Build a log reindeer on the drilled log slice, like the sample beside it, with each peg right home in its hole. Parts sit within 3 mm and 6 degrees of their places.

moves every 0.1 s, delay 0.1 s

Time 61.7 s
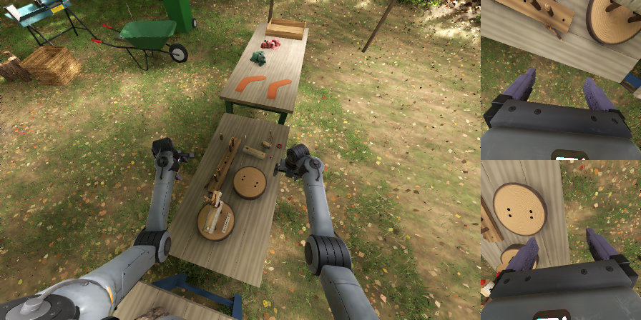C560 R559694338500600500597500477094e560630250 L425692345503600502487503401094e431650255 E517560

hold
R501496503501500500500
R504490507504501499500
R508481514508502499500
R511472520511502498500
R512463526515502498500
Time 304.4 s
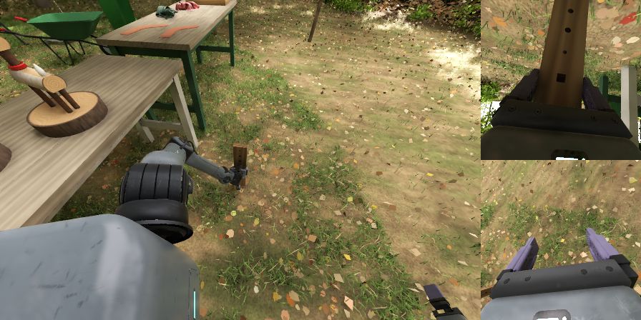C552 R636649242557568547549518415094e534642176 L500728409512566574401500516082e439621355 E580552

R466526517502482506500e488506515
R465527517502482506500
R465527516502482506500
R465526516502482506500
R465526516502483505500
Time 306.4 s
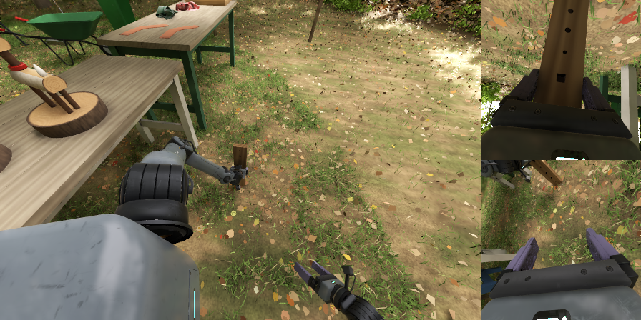C552 R567699269456562565586550510094e546630179 L500728409512566574401500516082e439622354 E580552

hold
hold
hold
R500500502
hold
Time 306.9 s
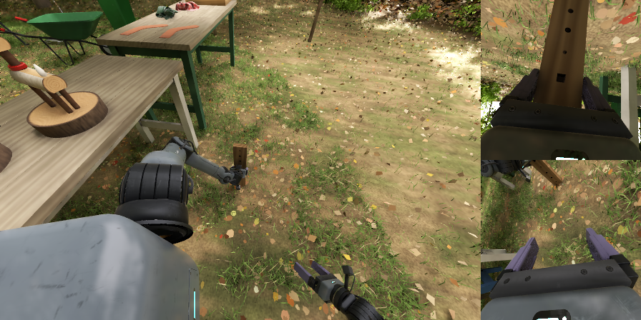C552 R567698269456562565586550510094e546630180 L500728409512566574401500516082e439622354 E580552

R501500501
hold
hold
hold
L500495501
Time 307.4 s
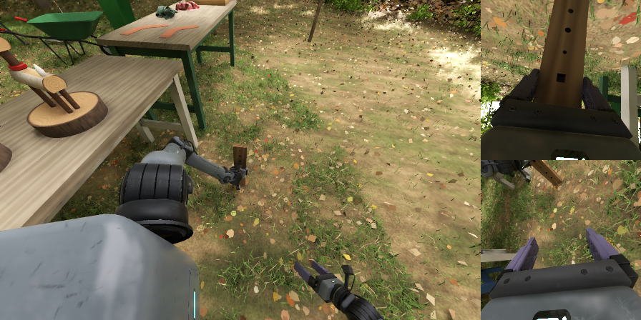C552 R568699269456562565586550510094e547630180 L500728409512566574401500516082e439622354 E580552

L500490501
L500484503
L500479505
L501478509501500500500
L500480515
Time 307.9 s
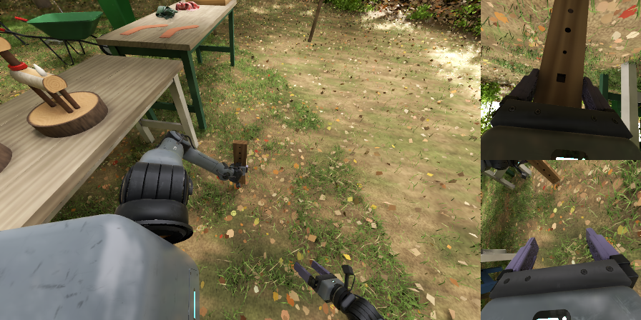C552 R568699269456562565586550510094e547630180 L500720411512566574401500516082e437615358 E580552

L499484524502500500500
L498489533503500500500
L497493540503500499500e507499503
L498494543503500499500e509502502
L498495541504500500500e510505501
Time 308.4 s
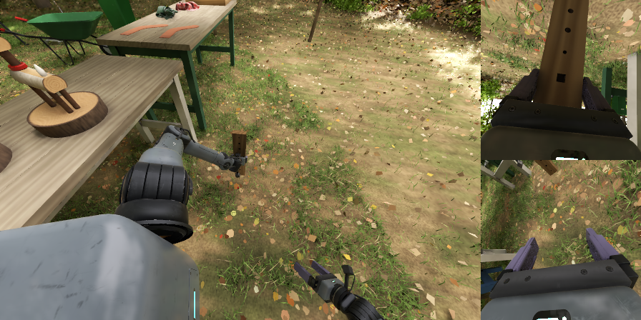C552 R568699269456562565586550510094e547630180 L499715429512563577401500516082e439613360 E580552

L497496537
L498496527502500500500
L499497517502500499500
L499499507
L499499502
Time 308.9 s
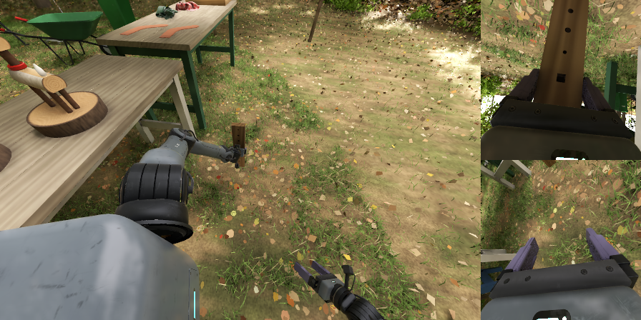C552 R568698269456562565586550510094e547630180 L498714442513560579401500516082e442615360 E580552

hold
hold
hold
hold
E493502
E473507
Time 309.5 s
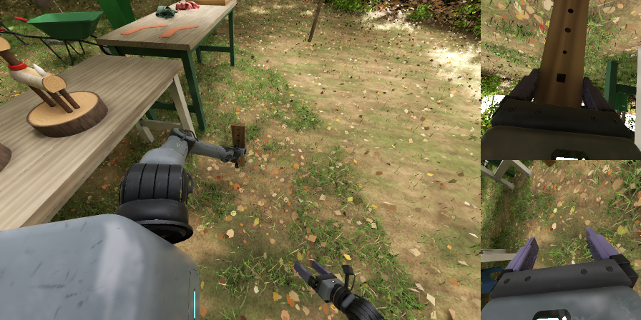C552 R568698269456562565586550510094e547630180 L498714442513560579401500516082e442615360 E580552

E442515
E409523
E381530
E363535
E357537
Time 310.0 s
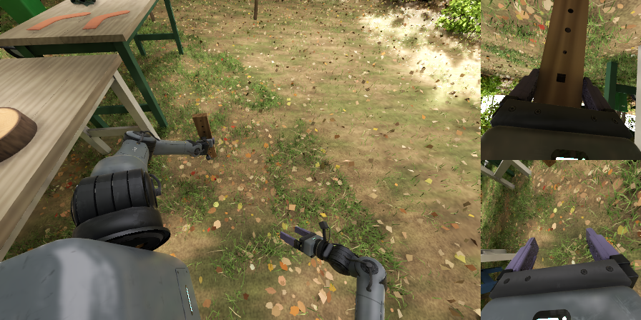C558 R547697294434562542575550544094e564628204 L414712424480560577403500474082e396613326 E556558

E363536
E381531
E410523
E445514
hold
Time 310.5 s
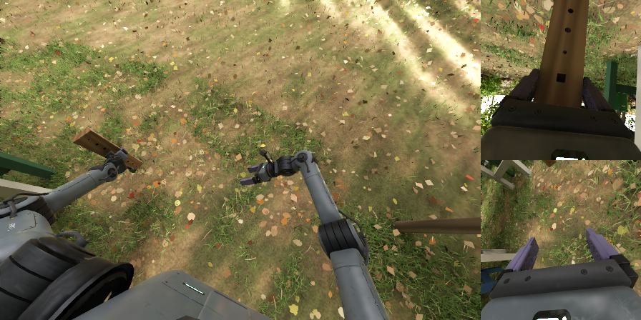C568 R501694312422562492532550580094e570626250 L316710333437560549439500421082e362611244 E518568

hold
hold
hold
hold
hold
L505500498
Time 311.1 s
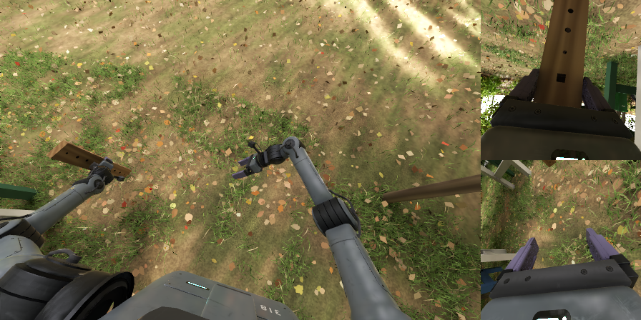C569 R497694312423562488527550582094e569625255 L311709322434560545444500417082e362611236 E515569

L511502495499500500500
L520505491499500499500
L528507488499500498500
L533509485499500498500
L533510485499500498500e499499495
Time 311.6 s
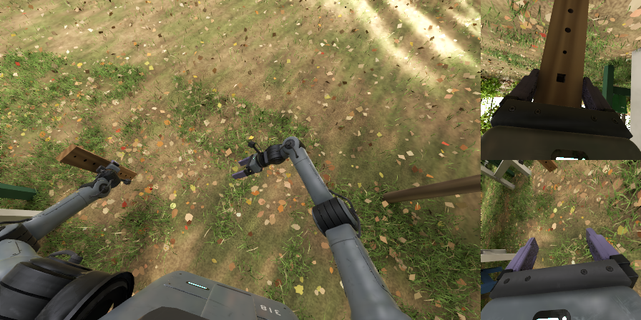C569 R497694312423562488527550582094e569625255 L323713316435563544444500417082e361610233 E515569

L527510488
L520509492499500499500
L513510494
L507511496
L504511497
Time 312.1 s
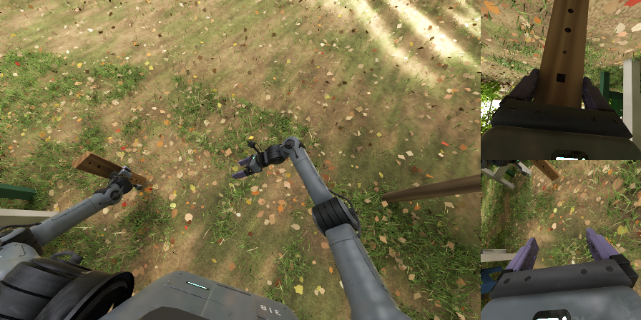C569 R497694312423562488527550582094e569625255 L334719311437565543444500417082e363614231 E515569

R499500500 L504510498
L504508497
L504505498
L504502497
L505500496499500499500
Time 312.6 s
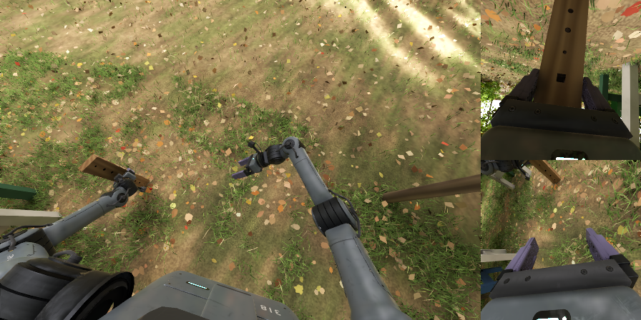C569 R497694312423562488527550582094e569625255 L336724310437565543444500417082e365617231 E515569

L504499496
L503499497
L504499498
L504499498
L504499498
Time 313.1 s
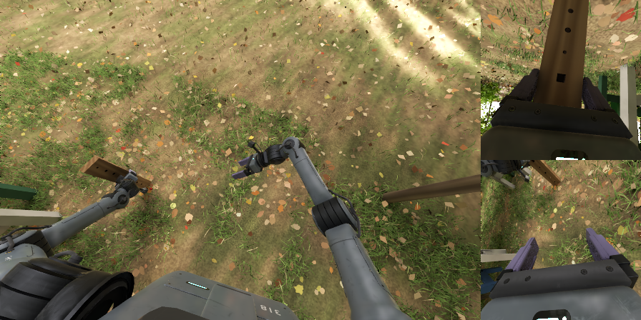C569 R497694312423562488527550582094e569625255 L339724308438566542444500417082e365617230 E515569

L503499498
L503499498
L503498497
L503498497
L503499498
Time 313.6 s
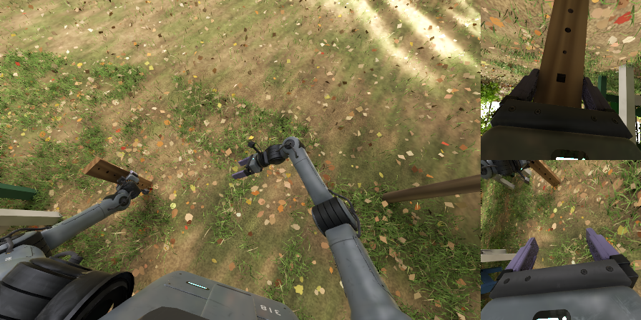C569 R497694312423562488527550582094e569625255 L341724306438566542444500417082e365616229 E515569

L503499499
L504499499
L503499498
L503499497
L503498497
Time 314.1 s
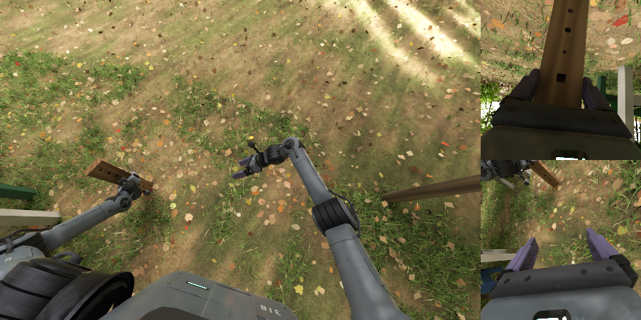C569 R497694312423562488527550582094e569625255 L343724305438566542444500417082e365616229 E515569

L503498498
L504499498
L505499497
L506499496
L506499496
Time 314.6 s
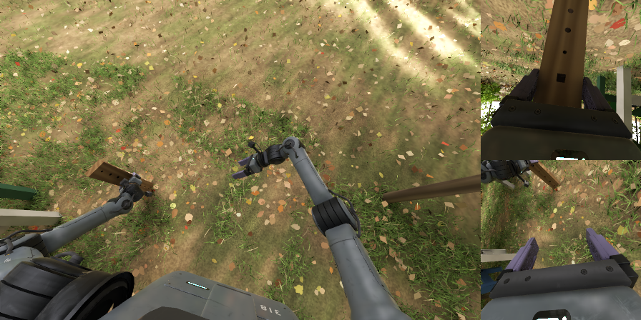C569 R497694312423562488527550582094e569625255 L345724304438566542444500417082e364616228 E515569

L506499496e498497501
L506499496500500499500e498496501
L505498497
L505499496
L506499496
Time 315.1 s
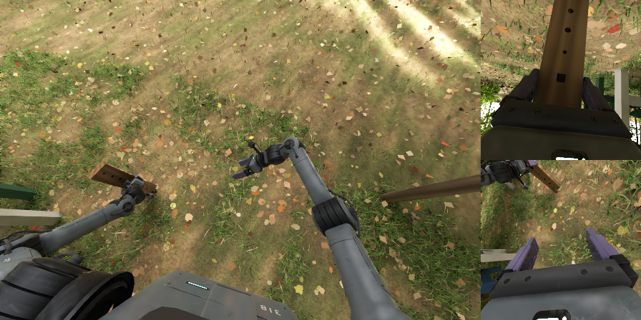C569 R497694312423562488527550582094e569625255 L349724301438566542444500417082e364616228 E515569

L507499495
L506499496
L505499496500500500500
L505499497
L505498497
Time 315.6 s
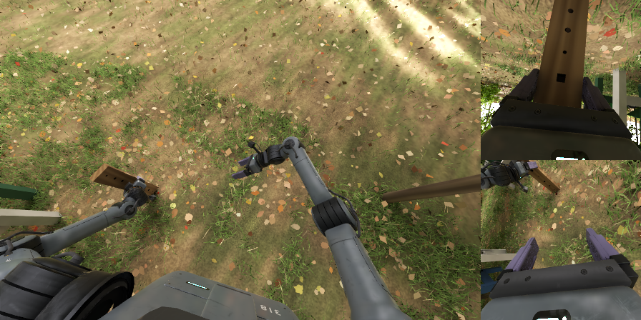C569 R497694312423562488527550582094e569625255 L352724299438567542444500417082e364616227 E515569

L505498497
L504499497
L503500498
L503499498500500500500
L503498498
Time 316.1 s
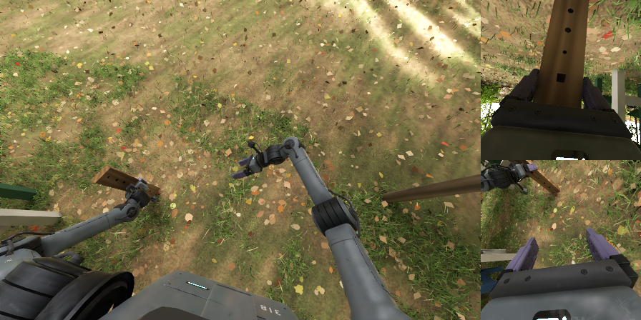C569 R497694312423562488527550582094e569625255 L355724297438567542444500417082e364616227 E515569

L502499498
L502499499
L503499499
L503499499
L501499499
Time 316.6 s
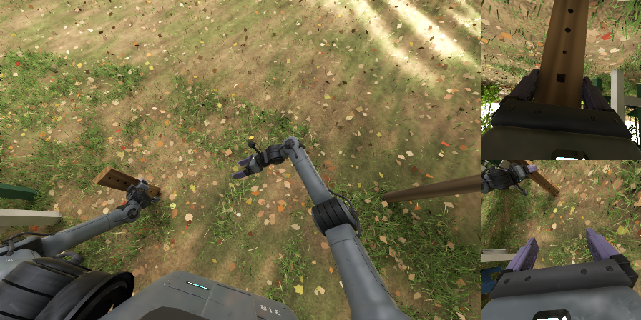C569 R497694312423562488527550582094e569625255 L356724296438567542444500417082e364616227 E515569

hold
hold
hold
hold
hold
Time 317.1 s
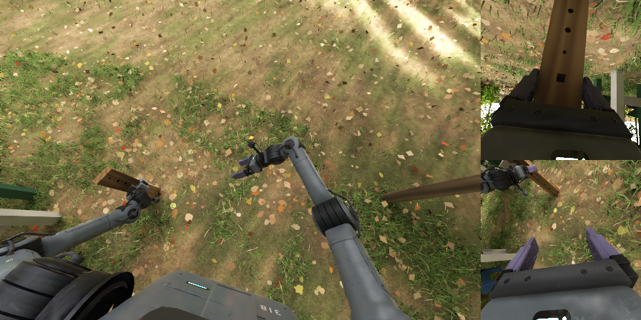C569 R497694312423562488527550582094e569625255 L356724296439567542444500417082e364616227 E515569

L501499500
hold
L502499499
L503498499
L504498499
L504499499
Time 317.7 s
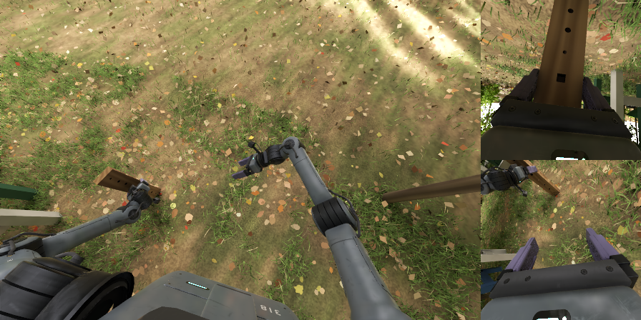C569 R497694312423562488527550582094e569625255 L358724295439567542444500417082e364616227 E515569

L504499498
L504499498
L504499498
L505499497
L506499497
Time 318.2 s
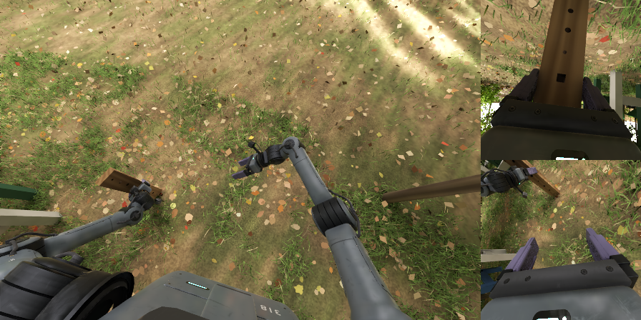C569 R497694312423562488527550582094e569625255 L360724294438567542444500417082e365617226 E515569

L507499496
L507499495500500500500
L506499495e498498503
L506499495
L506498496500500500500
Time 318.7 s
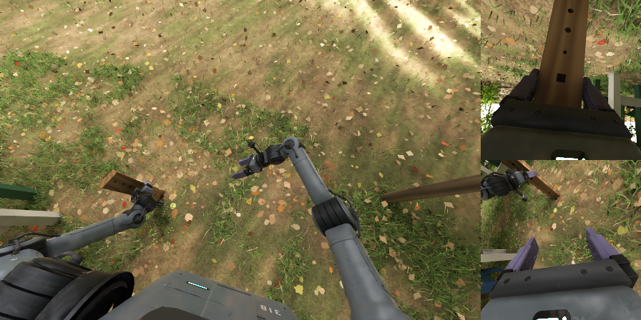C569 R497694312423562488527550582094e569625255 L364724292439567541444500417082e365617227 E515569

L507499496
L507499495
L507499495500500500500
L507499496
L506499496
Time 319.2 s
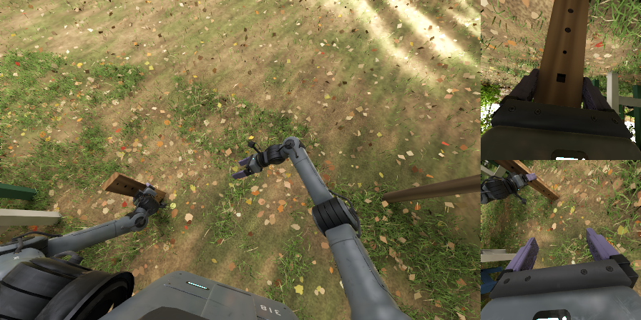C569 R497694312423562488527550582094e569625255 L368724289439568541444500417082e365618227 E515569

L506499496
L507499495500500500500
L507499495
L506499496
L506499496500500500500
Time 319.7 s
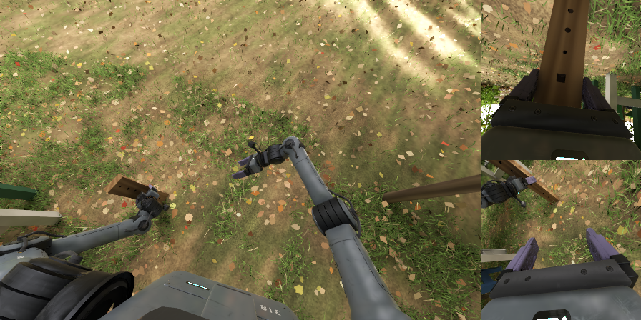C569 R497694312423562488527550582094e569625255 L372724286439568541444500417082e366619227 E515569

L505499497
L504499498
L504499498
L503499498
L503499497
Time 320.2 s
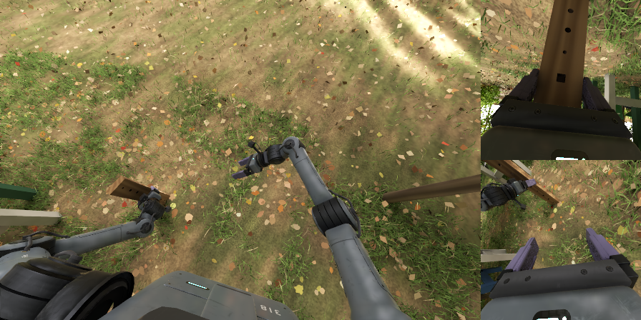C569 R497694312423562488527550582094e569625255 L375724285439568541444500417082e367620228 E515569

L503499497
L503499498
L502499499
L502499499
hold
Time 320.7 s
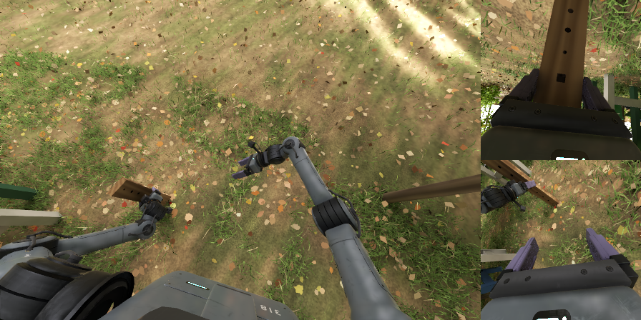C569 R497694312423562488527550582094e569625255 L376724283439568541444500417082e368621228 E515569

hold
hold
hold
hold
hold
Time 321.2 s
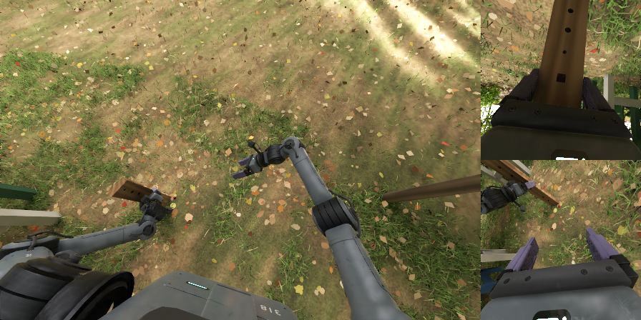C569 R497694312423562488527550582094e569625255 L377724283439568541444500417082e368621228 E515569

hold
hold
hold
hold
hold
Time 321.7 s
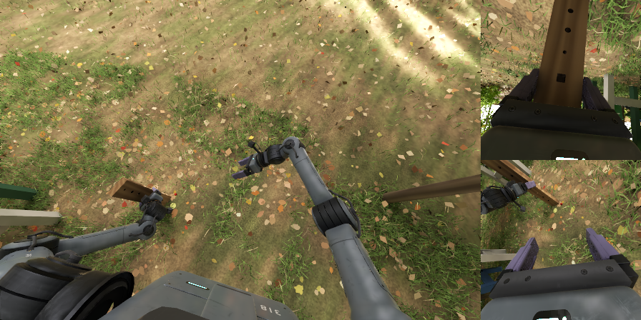C569 R497694312423562488527550582094e569625255 L377724283439568541444500417082e368621228 E515569

hold
hold
hold
hold
L499496500
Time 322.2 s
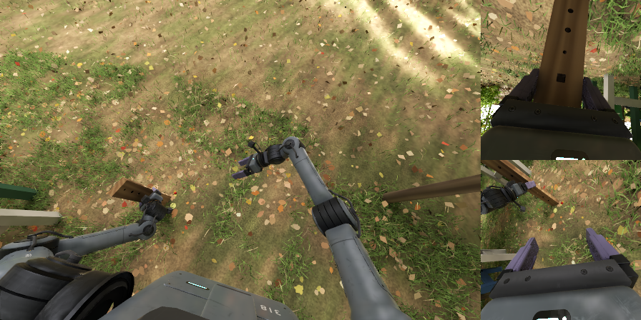C569 R497694312423562488527550582094e569625255 L377724283439568541444500417082e368621228 E515569

L498492500
L498486502
L498483505
L499485512
L502489520e499496508
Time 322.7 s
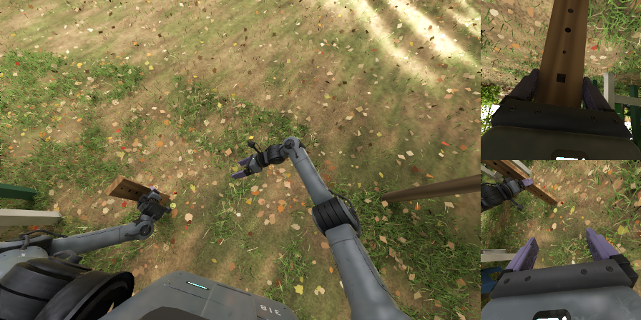C569 R497694312423562488527550582094e569625255 L376718284439568541444500417082e365617229 E515569

L505493528501500501500e503502509
L507496531e506508508
L506500528e508510505
L504504522501500501500e508510504
L501509513e509510503
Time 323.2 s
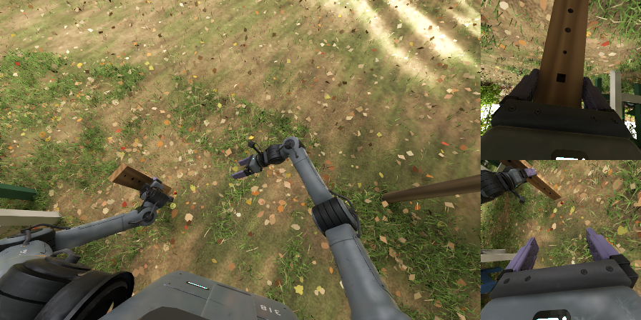C569 R497694312423562488527550582094e569625255 L379717299439567541444500417082e368621232 E515569

L500511506e507509501
L500511501
L502510500
L503507499
L503504498
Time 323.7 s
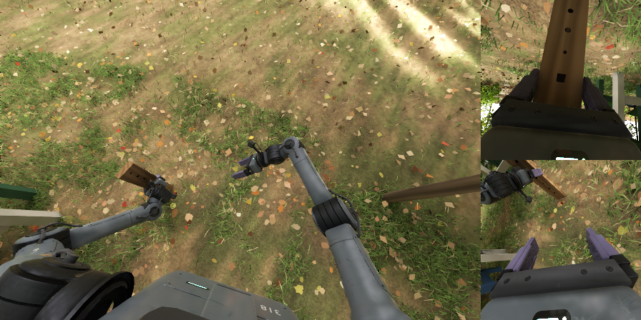C569 R497694312423562488527550582094e569625255 L379723301438567541444500417082e372625233 E515569

L504501497
L504499497
L505499497
L505499497
L505499497
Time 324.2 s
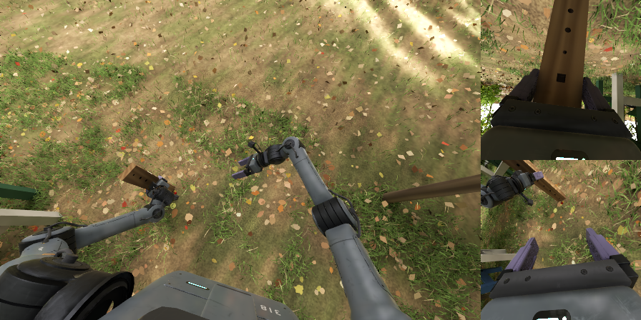C569 R497694312423562488527550582094e569625255 L382724299438567541444500417082e373626233 E515569

L504499497500500500500
L503499498500500499500
L503499498
L502499497
L503499497
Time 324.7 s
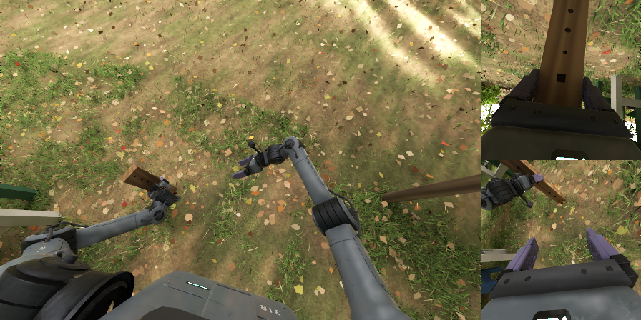C569 R497694312423562488527550582094e569625255 L384724298439568541444500417082e373627233 E515569

L504499498
L505499498500500500500
L505499497
L505499496
L505499496500500500500
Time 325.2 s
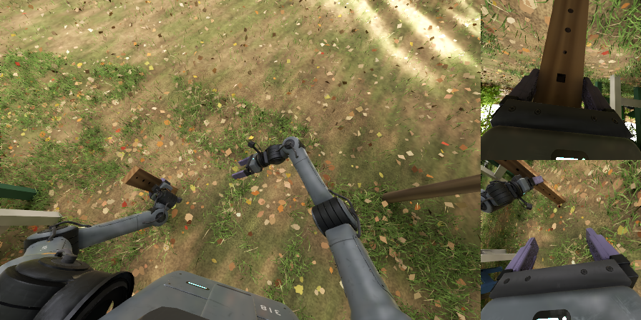C569 R497694312423562488527550582094e569625255 L387724296439568541444500417082e374627234 E515569

L506499495
L506499496
L506499496
L506499496
L506499496
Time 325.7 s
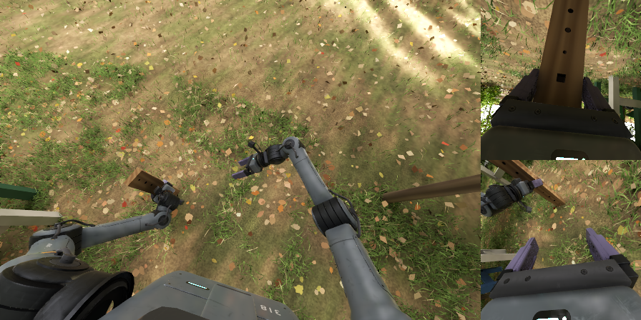C569 R497694312423562488527550582094e569625255 L390724293440568541444500417082e375628236 E515569

L506499496
L506499495
L506499495e502500506
L506499496e502500506
L505499497e503502505
